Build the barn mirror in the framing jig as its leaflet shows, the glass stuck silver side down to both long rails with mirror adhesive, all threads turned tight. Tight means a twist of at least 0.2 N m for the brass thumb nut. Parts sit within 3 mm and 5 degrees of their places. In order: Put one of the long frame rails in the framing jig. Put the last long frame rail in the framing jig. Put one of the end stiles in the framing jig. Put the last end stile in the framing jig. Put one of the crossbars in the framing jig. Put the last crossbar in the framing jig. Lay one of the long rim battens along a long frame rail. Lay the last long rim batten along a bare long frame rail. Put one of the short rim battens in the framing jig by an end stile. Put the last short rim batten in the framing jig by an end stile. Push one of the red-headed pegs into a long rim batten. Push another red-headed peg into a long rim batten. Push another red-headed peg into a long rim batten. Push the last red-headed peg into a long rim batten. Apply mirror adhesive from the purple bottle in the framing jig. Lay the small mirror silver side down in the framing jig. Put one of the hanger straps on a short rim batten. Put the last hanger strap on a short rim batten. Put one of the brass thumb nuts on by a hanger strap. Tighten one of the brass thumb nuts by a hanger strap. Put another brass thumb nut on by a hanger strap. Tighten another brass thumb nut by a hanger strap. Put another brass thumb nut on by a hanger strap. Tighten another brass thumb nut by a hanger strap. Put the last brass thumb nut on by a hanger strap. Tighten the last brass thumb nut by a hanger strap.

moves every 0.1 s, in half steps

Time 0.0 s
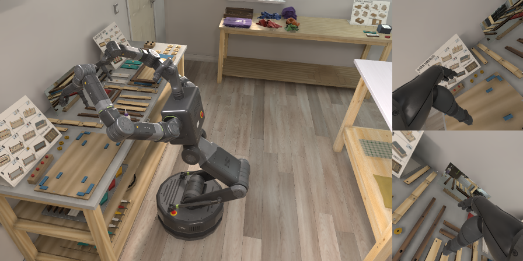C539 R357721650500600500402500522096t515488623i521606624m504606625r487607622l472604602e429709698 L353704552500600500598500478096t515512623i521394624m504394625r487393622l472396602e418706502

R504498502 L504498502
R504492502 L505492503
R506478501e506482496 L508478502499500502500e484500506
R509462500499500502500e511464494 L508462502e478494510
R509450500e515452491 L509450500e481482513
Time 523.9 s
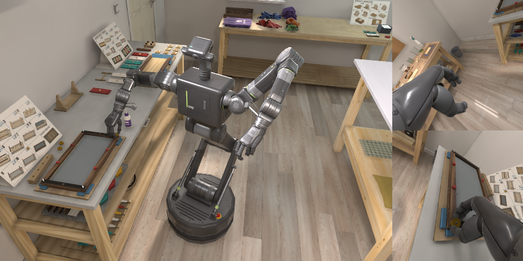C539 R388770574500600500437500422016t516532623i524563625m506564625r491540558l479540553e402730672 L555717475500600500576500565046t515484624i524423625m506423625r490460566l478461560e608646554

R496498498502580501500i499491497r499501498l500501499
R498498499500572500500t500519493r499501499l500501499
R496498500500568500500t500518494i499492498m500490496
R495496502501576498500r500502499l500501499
R497496501503588499500t500519493i498492497
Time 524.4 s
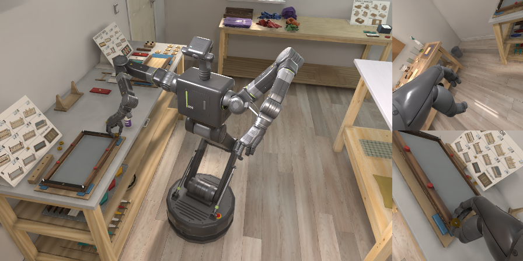C539 R387770574500600499404500472017t516531624i524562625m506564625r490541557l478541551e389698651 L555717475500600500576500565046t515484624i524423625m506423625r490460566l478461560e608646554

R498498499503598499500t499519493i498493497
R497498501503604499500t499518494m500492497
R499498502501588498500t500519493m500491496
R499498502501548498500t501522492i499493498m499490496
R501498503501516498500t502524491i498490497m499487495
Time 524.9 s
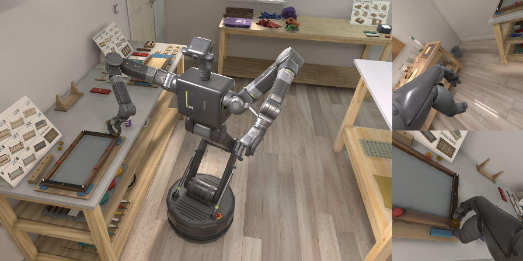C539 R387770573500600500414500551017t514531624i524561624m506563625r490543556l478542551e387684625 L555717475500600500576500565046t515484624i524423625m506423625r490460566l478461560e608646554

Rt502525491
Rt502524491
R500498500500500500500i499491497
hold
hold
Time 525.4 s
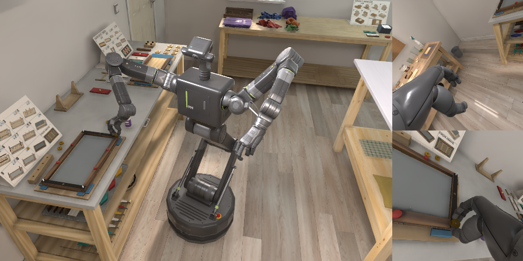C539 R387770573499600499414499551016t514530624i524561624m506563625r490543556l478542551e387684624 L555717475500600500576500565046t515484624i524423625m506423625r490460566l478461560e609646554

hold
R500498500500500500500
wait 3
R499498502501498498500t501518494i498494498m500491496
R498498504501496498500t500506499i499498500m500497499
R501498503501492498500t500499500i500501500m500501500
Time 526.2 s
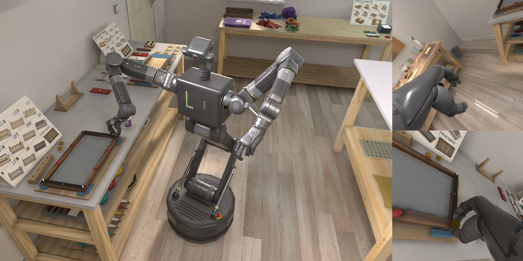C539 R387770573500600500413500550018t515529624i524561625m506563625r490543556l478542551e387684625 L555717475500600500576500565046t515484624i524423625m506423625r490460566l478461560e609646554

R501498503501480498500t500499500
R499498502501446498500t499499500i500502500m500502500
R499498502500412500500t499499500i500502500m500502500
R501500503500402500500t499497499i500505500m500505500r500499501l500499501
R501500503500410500500t500496499i500505500r500499502
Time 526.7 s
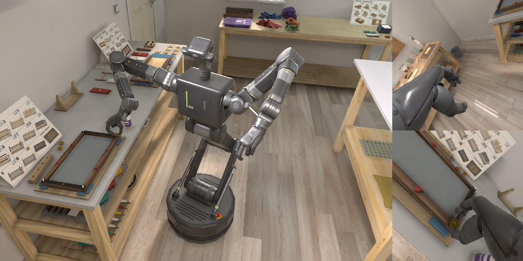C539 R387770574500600501400501490026t514526624i524566625m506568625r490542557l478541551e388690642 L555717475500600500576500565046t515484624i524423625m506423625r490460566l478461560e609646554

R500500500500418500500t500497500i500504500r500498506l501498505
R502500496499430502500r500499504l500499503e538678614
R503500495499438502500i500501500m500501500l501499505e549684584
R500500496500440500500r500500502l500499504
R498502499502434501500l501499504
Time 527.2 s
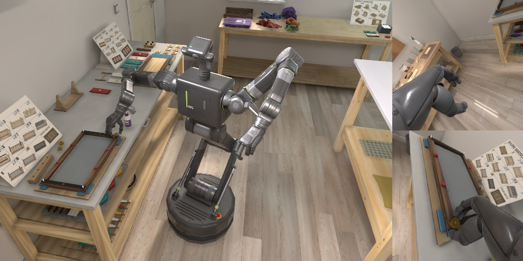C539 R387770574500600501424500435031t514523624i524569625m506570625r490541562l478539558e397727667 L555717475500600500576500565046t515484624i524423625m506423625r490460566l478461560e609646554

R498500499499420502500r500500502
R500500500499410502500i500501500r500500502e532518530
R498498499500406500500r500500502e508474521
R498498499502404501500r500500502
R499500497499402502500
